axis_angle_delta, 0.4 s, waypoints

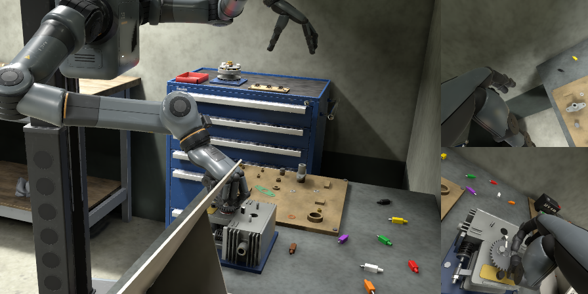R 469 -509 87, 5 0 -100, 86 -51 5, 0, tips 17 36 107, 25 57 108, 6 44 65, -13 41 58. L 605 -12 363, 0 0 -100, -100 0 0, 96, tips 17 13 122, 29 -106 123, 6 -107 125, -18 -107 121. Base. Camera 524 -1417 522, -7 95 -32, 99 9 4

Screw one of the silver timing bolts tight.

right position: -0.1 0.0 0.0; rotation: -0.01 0.00 -1.00 46.5; thumb: 0.1 0.6 -0.3; index: 0.0 -0.6 -0.3; middle: 0.0 0.1 -0.2; ring: 0.0 0.0 -0.1
left position: 0.1 0.0 0.0
base: 0.0 0.0 0.1
